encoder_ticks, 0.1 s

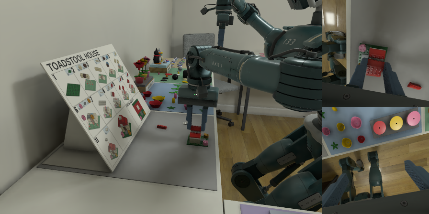R joints 133 53 -96 116 -54 104 -114, 329 -208 258, 0 0 -100, 0 -100 0, 110. L joints 96 63 -94 119 94 -90 141, 392 258 54, 0 -1 -100, 100 -8 0, 31. Torso joints 252. Base. Camera 367 942 363, 18 -92 -35, -98 -20 1
3562,2653,959,3369,1438,3232,754,110,3139,2765,984,3400,3113,1023,3653,31,252,0,0,2048

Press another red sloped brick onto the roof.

3562,2653,959,3369,1438,3232,754,110,3138,2767,984,3398,3112,1024,3690,1,252,0,0,2048
